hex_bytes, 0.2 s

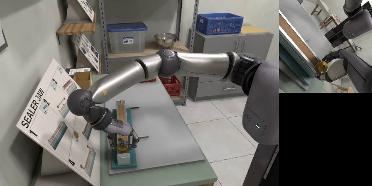R -56 456 457, 0 100 -1, 99 0 15, 37, tips 13 14 105, 19 64 105, 5 64 105, -8 34 56. Base. Camera 544, -1 51 86, 100 1 0

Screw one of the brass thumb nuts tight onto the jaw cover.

7F37F57F880F7F525F8A4800800800800800800800800800800800800800800800
